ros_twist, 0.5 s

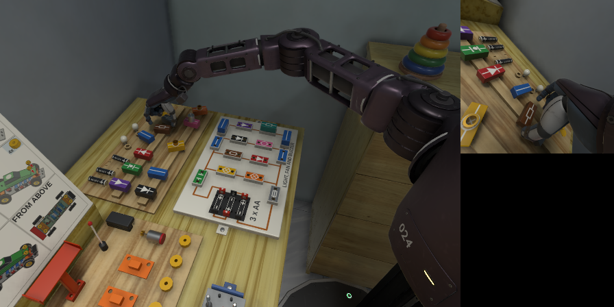R 554 -498 54, 0 1 -100, 98 -18 0, 37, tips 12 5 104, 12 73 105, 5 36 62, -8 34 55, -18 33 50. Base. Camera 404 168 568, -6 -71 -70, -100 6 2

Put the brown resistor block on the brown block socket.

twist: {linear: {x: -0.001, y: -0.001, z: -0.041}, angular: {x: -0.02, y: 0.00, z: 0.00}}
gripper: {position: 0.029}
thumb: {thumb_x: 0.000, thumb_y: 0.010, thumb_z: 0.000}
index: {index_x: 0.000, index_y: -0.012, index_z: 0.000}
middle: {middle_x: 0.000, middle_y: 0.000, middle_z: 0.000}
ring: {ring_x: 0.000, ring_y: 0.000, ring_z: 0.000}
little: {little_x: 0.000, little_y: 0.000, little_z: 0.000}
cmd_vel: {linear: {x: 0.000, y: 0.000}, angular: {z: 0.000}}
